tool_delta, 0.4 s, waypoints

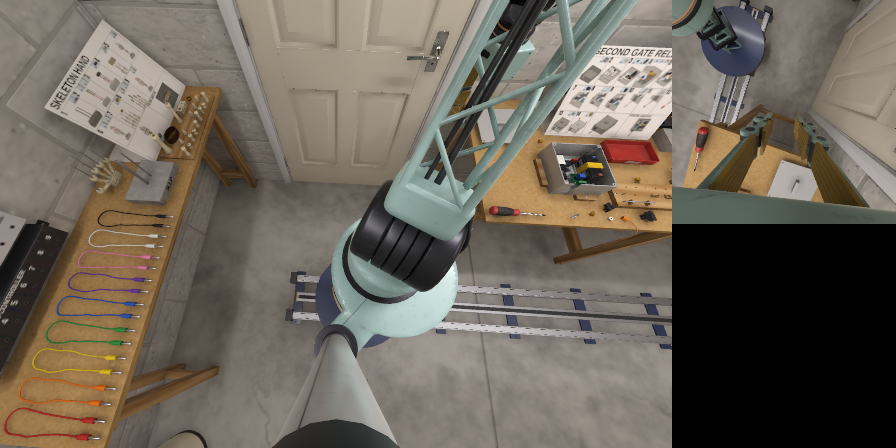R 394 597 607, 0 100 0, -18 0 98, 42. Base. Head -45 69. Camera 1627, 0 93 36, 100 0 0

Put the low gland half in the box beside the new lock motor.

R436380490500499535500 B500500500
